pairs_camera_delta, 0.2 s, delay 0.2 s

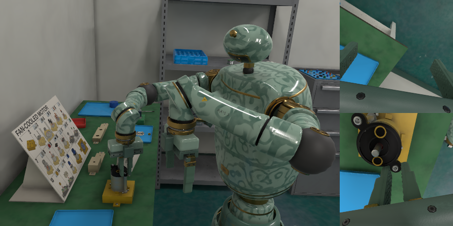R -154 205 1064, -5 94 34, 92 -9 38, 16. L 21 155 771, -5 94 33, 34 33 -88, 110. Base. Camera 672, 5 -94 -33

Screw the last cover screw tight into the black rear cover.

R: position x=+0 y=-7 z=-2 rotation rx=+0.2 ry=-2.4 rz=-0.9 grip=-2 | L: position x=+0 y=+0 z=+0 | base forward=+0 left=+0 turn_left=+0.0
